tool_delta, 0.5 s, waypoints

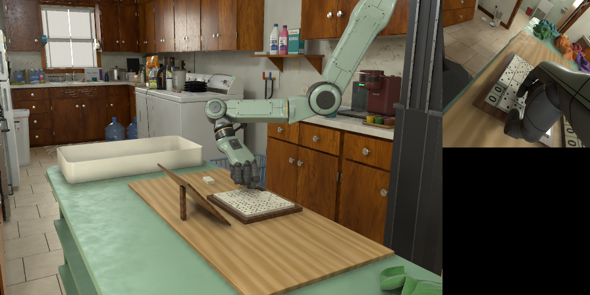R 73 404 1210, 6 100 5, 49 2 -87, 16, tips 23 31 129, 23 81 131, 8 52 87, -13 48 77. Camera 446, 0 22 98, 100 0 0

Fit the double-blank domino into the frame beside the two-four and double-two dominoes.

R490431484494504563499t500500500i500500500m500500503r500500501
